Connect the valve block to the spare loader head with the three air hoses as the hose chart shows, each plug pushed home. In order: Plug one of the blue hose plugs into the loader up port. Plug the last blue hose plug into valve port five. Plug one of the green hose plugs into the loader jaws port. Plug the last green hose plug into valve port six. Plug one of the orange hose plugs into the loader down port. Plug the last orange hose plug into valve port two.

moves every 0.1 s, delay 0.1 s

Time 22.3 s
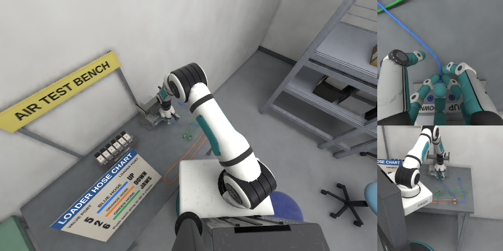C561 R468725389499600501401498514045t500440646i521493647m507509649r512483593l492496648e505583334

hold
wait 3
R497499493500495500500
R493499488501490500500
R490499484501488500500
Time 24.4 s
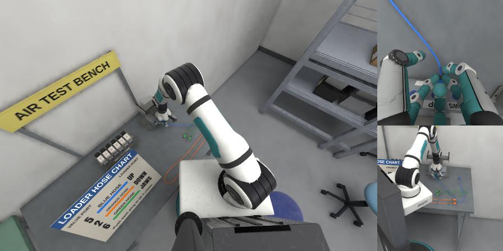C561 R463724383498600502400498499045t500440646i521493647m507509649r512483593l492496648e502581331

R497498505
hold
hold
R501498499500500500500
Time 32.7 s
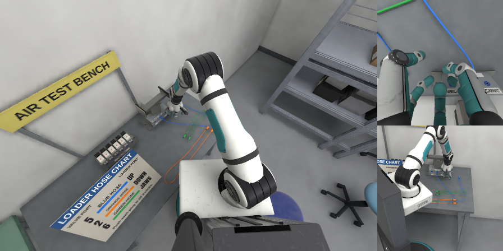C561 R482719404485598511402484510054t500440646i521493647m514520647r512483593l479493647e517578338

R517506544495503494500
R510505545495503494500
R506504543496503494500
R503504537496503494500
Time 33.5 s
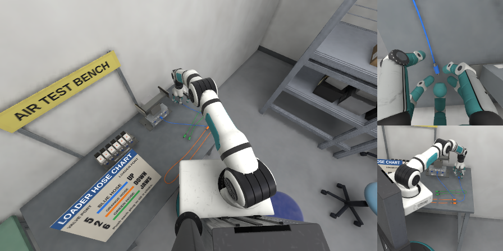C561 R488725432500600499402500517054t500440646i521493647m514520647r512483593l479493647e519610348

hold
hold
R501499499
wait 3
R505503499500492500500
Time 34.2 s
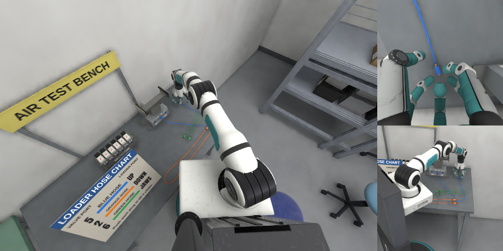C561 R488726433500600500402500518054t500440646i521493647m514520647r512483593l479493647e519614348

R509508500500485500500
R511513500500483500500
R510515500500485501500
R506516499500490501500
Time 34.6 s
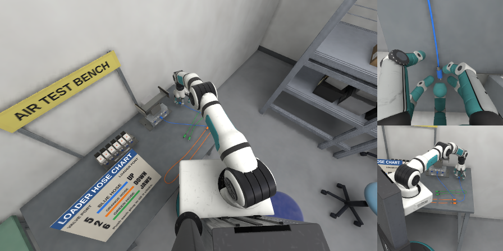C561 R491731433500600500400500498054t500440646i521493647m514520647r512483593l479493647e521618349

R503514499
R501510499
R501506499
R501503498
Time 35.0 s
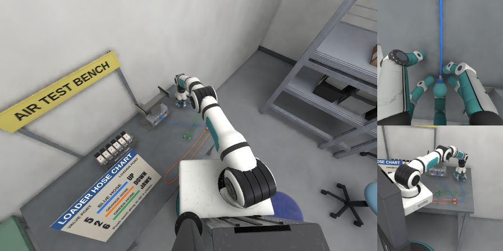C561 R492736433500600500400500492054t500440646i521493647m514520647r512483593l479493647e521623349

Rl499500500
R501501499i501500500
Ri501500499l499499500
Ri502500500l498499500
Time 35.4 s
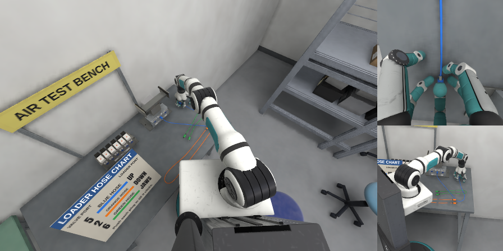C561 R492737433500600500400500492054t500440646i521493647m514520647r512483593l479493646e521624349

hold
Ri500500501l497500501
R501499498
R501498498
Rl501500500
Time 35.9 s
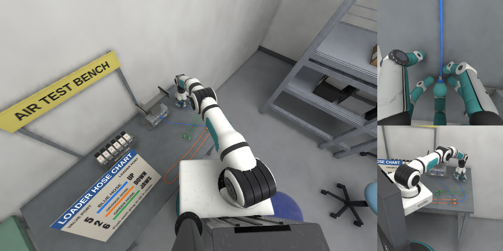C561 R492737433500600500400500492054t500440646i521493646m514520646r512483593l478493646e521624349

hold
Rl503501501
Rl501500500
Ri501500500
Rl499500499
Rm496495500l506502500
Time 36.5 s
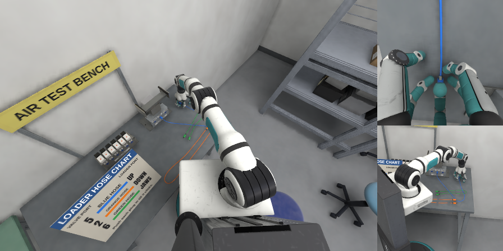C561 R492737433500600500400500492054t500440646i521493647m514520647r512483593l479493646e521623349

hold
Rm496495500l506502500
Rm496494500l506502500
Rm496494500l506502500
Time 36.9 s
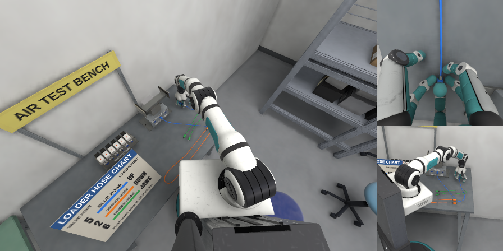C561 R492737433500600500400500492049t500440646i522493647m510514647r512483593l486495647e521623349

Rm496494500l506503499
Rm496494499l506503499
Rm496495499l506503499
Rm496495499l507503498
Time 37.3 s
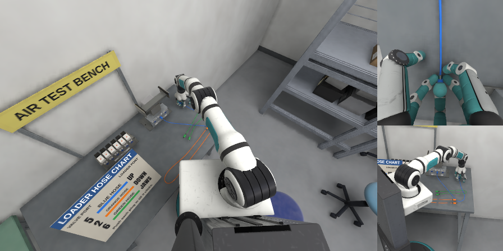C561 R492736433500600500400500492047t500440646i522493647m508511648r512483593l489496648e521623349

Rm495493498l508504497
hold
Rm495494497l506505497
Rl505505497
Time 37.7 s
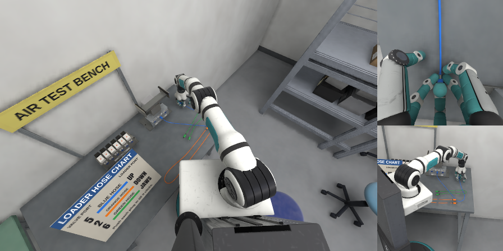C561 R492736433499600500400499492046t500440646i522493647m508510650r512483593l490495649e521623349

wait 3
R502501499
R502499499
R502497498
R502494498
R501490499m495496498l505503497
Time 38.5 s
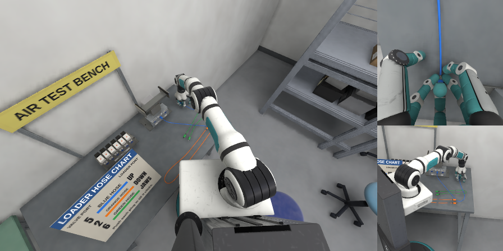C561 R492736433499600500400499492045t500440646i522493647m508509649r512483593l491497649e521622349

R501487499
R501485499
R501485498l505502497
R501487499
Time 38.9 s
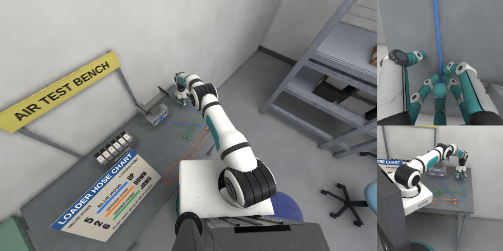C561 R492731433500600500400500492045t500440646i522493647m508509650r512483593l491497649e521616349

R501491498
R501494499
hold
hold
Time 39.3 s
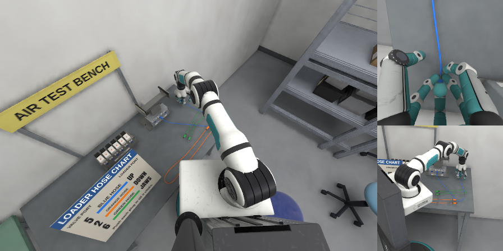C561 R492727433500600500400500492045t500440646i522493647m508509650r512483593l491496648e521614349

hold
R499499488
R496498476501501501500
R493496465502501502500
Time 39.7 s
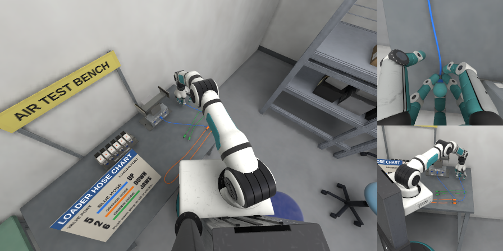C561 R491728428499600500400499493045t500440646i522493647m507509650r512483593l491496648e520607348

R491496457502501503500
R489495452502501503500
R487494449502501503500
R482492449501501502500
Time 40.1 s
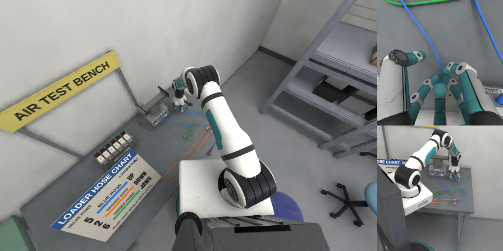C561 R486726412495600504400496494045t500440646i522493647m507509650r512483593l491496648e518593345

R478489451500502502500
R474486455500502502500
R471484458500502501500
R469487459500502501500
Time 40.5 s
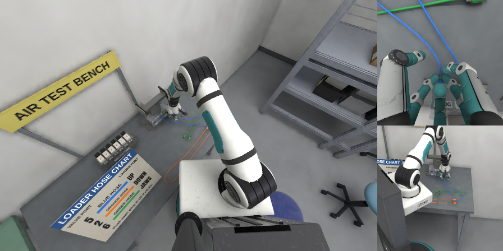C561 R474721391493600506400493497045t500440646i522493647m507509650r512483593l491496648e510577334

R467492458
R467497458500502500500
R467501458500502500500
R466504459500502501500
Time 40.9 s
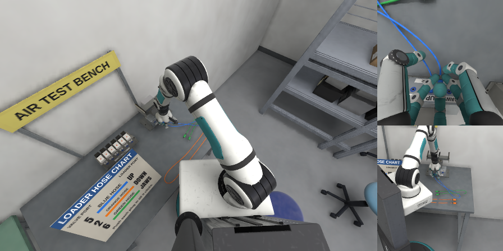C561 R462719375493600506400493500045t500440646i522493647m507508650r512483593l491496648e503573327

R465505459499502501500
R464505460499502500500
R463504462499502500500
R462504463499502500500
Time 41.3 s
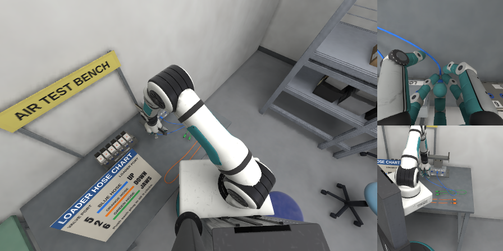C561 R446722359493600506400493503045t500440646i522493647m507508650r512483593l491496648e493573319

R462505463499502500500
R461504463499502500500
R461504463499502500500
R462503463499502500500
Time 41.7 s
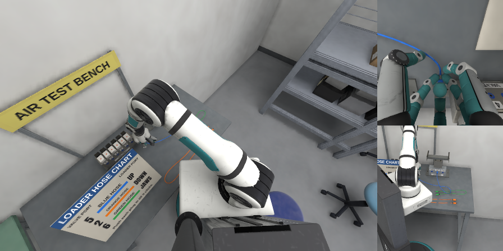C561 R427724341494600505400494506045t500440646i522493647m507508650r512483593l491496648e482579308

R465503463499502500500
R470501465
R477499469500501500500
R484497476
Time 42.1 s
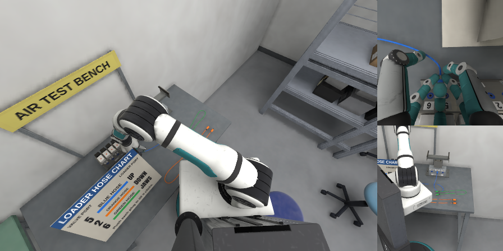C561 R414725327495600504401495509045t500440646i522493647m507508650r512483593l491496648e475583299

R490497483
R495498491
hold
hold
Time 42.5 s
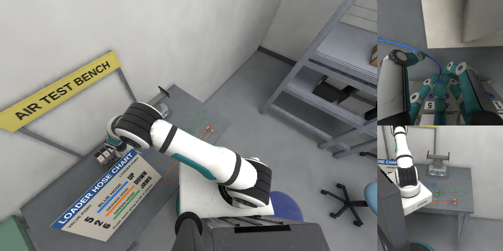C561 R411725323495600504401495509045t500440646i522493647m507508650r512483593l491496648e474583296

hold
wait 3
R503496506499501498500
R506493513498500497500
R506493515499500499500
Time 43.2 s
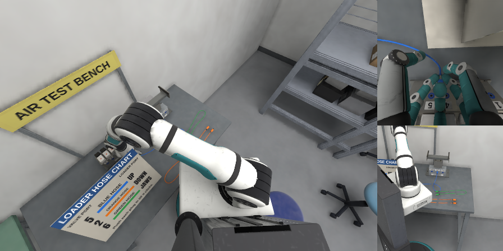C561 R411724325497600503401497509045t500440646i522493647m507508650r512483593l491496648e475583298

R504495512500500501500
R502498506502500502500
R501500502502500502500
hold
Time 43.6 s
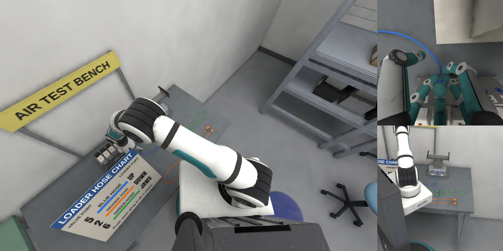C561 R412723329496600504401496509045t500440646i522493647m507508650r512483593l491496648e476582299

hold
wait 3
R500498500
R499498501501499501500
R499498502
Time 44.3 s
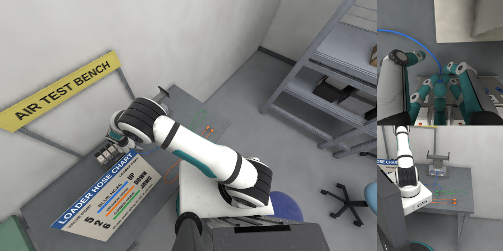C561 R412723329495600504401495509045t500440646i522493647m507508650r512483593l491496648e476582299

R499498501500500500500
R499499501
R499499501
R499499501
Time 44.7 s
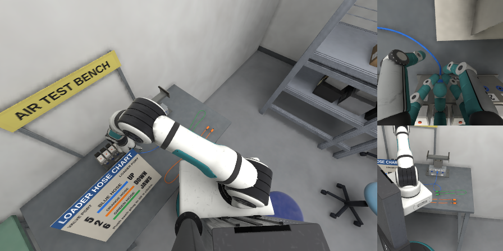C561 R411723330495600505401494509045t500440646i522493647m507508650r512483593l491496648e476583300

R499498501
R499498501
R499498502
R500499501501500502500
